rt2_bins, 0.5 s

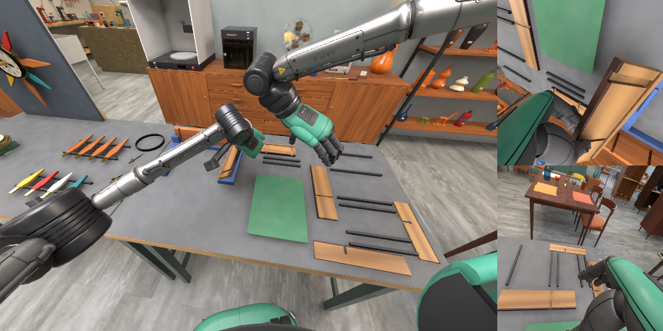R 429 -240 237, 22 -28 -94, -68 -73 6, 88, tips 15 -6 125, 20 95 127, 4 99 126, -13 100 122, -28 99 105. L 573 -75 158, 88 17 -45, 18 74 65, 4, tips 15 -36 124, 23 -55 126, 6 -55 124, -10 -43 56, -20 -37 57. Base. Head -10 40. Camera 118 -15 507, 70 -14 -70, -18 -98 1

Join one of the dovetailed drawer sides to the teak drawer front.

0 128 128 128 128 128 128 21 128 128 128 128 128 128 128 128 128 128 128 128 128 128 128 159 142 135 76 172 127 255 128 128 128 128 128 128 128 128 128 128 128 128 128 128 128 128 128 128 128 128
